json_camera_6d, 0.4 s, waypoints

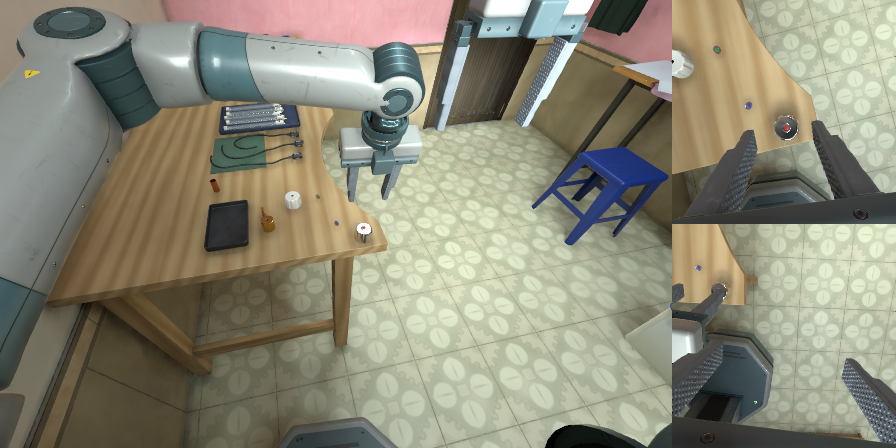R 232 -167 453, 0 67 74, 99 -8 7, 128. L 67 -64 597, -3 46 89, 100 -7 7, 60. Camera 1328, 0 -67 -74
{"right": {"position": [0.232, -0.167, 0.453], "rotation": [-0.102, -0.740, 0.665, 0.995, -0.076, 0.069], "gripper": 0.128}, "left": {"position": [0.067, -0.064, 0.597], "rotation": [-0.096, -0.887, 0.451, 0.995, -0.073, 0.068], "gripper": 0.060}}

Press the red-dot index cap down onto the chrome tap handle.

{"done": true}
